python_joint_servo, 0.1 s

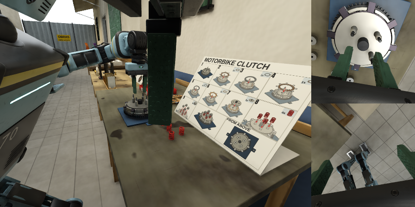R joints 159 65 -91 111 -61 114 -107, 398 -338 252, 0 0 -100, -35 -94 0, 110. L joints 132 52 -83 114 103 -102 -15, 460 244 120, -1 0 -100, -98 -21 1, 35. Torso joints 335. Base. Camera 389 -398 307, 21 91 -36, 98 -22 1
right.servo_j([2.783, 1.127, -1.580, 1.936, -1.070, 1.997, -1.862])
right.gripper.move(0.110)
left.servo_j([2.303, 0.916, -1.440, 1.983, 1.789, -1.776, -0.261])
left.gripper.move(0.035)
torso.move(0.335)
base.move(0.000, 0.000, 0.000)

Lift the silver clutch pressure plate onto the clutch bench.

right.servo_j([2.783, 1.126, -1.580, 1.935, -1.070, 1.997, -1.862])
left.servo_j([2.287, 0.918, -1.446, 1.990, 1.774, -1.764, -0.258])
